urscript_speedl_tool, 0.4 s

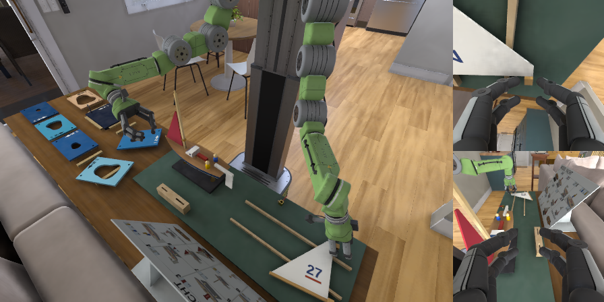R -287 478 591, 67 48 -56, -63 -3 -78, 36, tips 18 -26 147, 18 26 147, -18 26 146, -18 -26 147. L 362 686 274, 38 91 -18, 43 0 90, 26, tips 19 20 147, 18 -22 147, -18 -21 146, -18 21 147. Base. Camera 1452, 0 70 72, 100 1 0

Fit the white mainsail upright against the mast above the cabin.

speedl(in_tool([0.000, 0.000, 0.000, 0.00, 0.00, 0.00]), a=5) # right
rq_move(183) # right
set_thumb([0.000, 0.000, 0.000]) # right
set_index([0.000, 0.000, 0.000]) # right
set_middle([0.000, 0.000, 0.000]) # right
set_ring([0.000, 0.000, 0.000]) # right
speedl(in_tool([0.003, 0.000, 0.009, 0.00, 0.00, 0.00]), a=5) # left
rq_move(232) # left
set_thumb([0.000, -0.007, -0.001]) # left
set_index([0.000, 0.011, -0.001]) # left
set_middle([0.000, 0.011, -0.001]) # left
set_ring([0.000, -0.011, -0.001]) # left
set_base([0.000, 0.000, 0.000])
